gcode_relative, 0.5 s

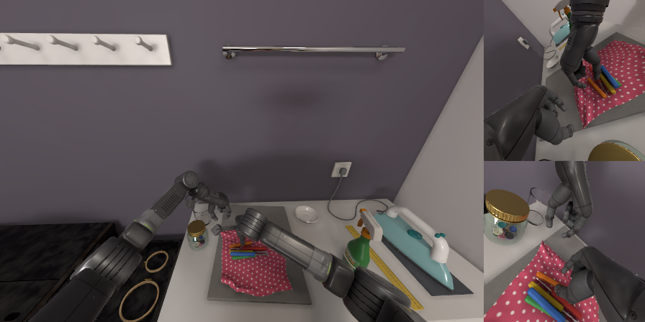R 530 25 268, 3 0 -100, 98 20 3, 14, tips 15 26 125, 15 67 126, 7 43 74, -10 40 66, -22 39 59. L 603 113 297, 2 -7 -100, -21 98 -7, 18, tips 15 -24 124, 15 -70 125, 6 -44 74, -10 -40 66, -22 -39 60. Base. Camera 96 5 822, 89 4 -45, 4 -100 0

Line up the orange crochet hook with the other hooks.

T1 G91 G1 X4.9 Y4.1 Z-23.4 A0.1 B-0.1 C1.2 S14.2
T2 G91 G1 X2.3 Y2.5 Z3.2 A-0.8 B-0.2 C-2.2 S17.8
